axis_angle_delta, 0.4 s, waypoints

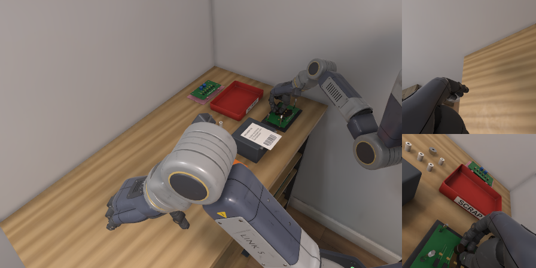R 352 -482 32, 0 0 -100, 91 -41 0, 5, tips 15 36 124, 24 56 126, 6 56 125, -10 40 65, -21 39 59. L 553 154 276, 0 0 -100, -100 0 0, 96, tips 15 12 123, 21 -106 124, 4 -106 125, -13 -107 122, -28 -104 102. Base. Camera 375 325 697, 26 -66 -71, -96 -28 -9

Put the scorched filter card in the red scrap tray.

right position: 0.0 0.1 1.3; gripper: 0.0; thumb: 0.2 2.0 -0.8; index: -0.2 -1.1 -0.4; middle: -0.1 -0.9 -0.4; ring: 0.0 0.0 -0.4; little: 0.1 0.1 -0.4
left position: 0.0 0.0 0.0; rotation: -0.45 -0.89 -0.02 0.1
base: 0.0 0.0 0.0
